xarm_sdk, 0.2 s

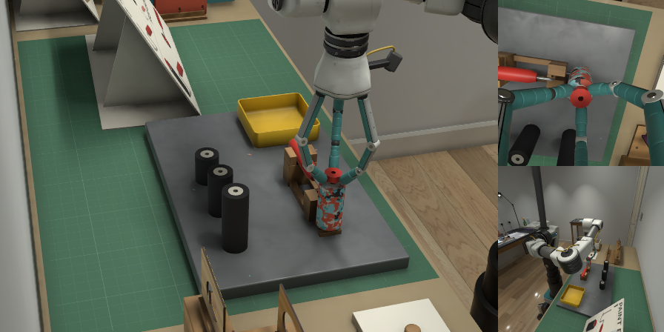R 403 3 133, 0 1 -100, 37 93 1, 21, tips 0 -17 199, 15 8 199, -15 9 199. Camera 825 937 831, -25 -79 -56, -96 28 2
arm.set_servo_cartesian([403.0, 3.3, 133.4, 179.6, -0.3, 158.1])
arm.set_gripper_position(104)
arm.move_thumb(0.0, -17.3, 198.8)
arm.move_index(14.8, 7.7, 199.0)
arm.move_middle(-14.7, 9.0, 198.7)

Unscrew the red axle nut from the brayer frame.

arm.set_servo_cartesian([403.2, 3.3, 133.4, 179.6, -0.2, 158.1])
arm.set_gripper_position(32)
arm.move_thumb(0.0, -11.2, 196.8)
arm.move_index(6.9, 3.6, 196.1)
arm.move_middle(-7.6, 3.0, 195.7)
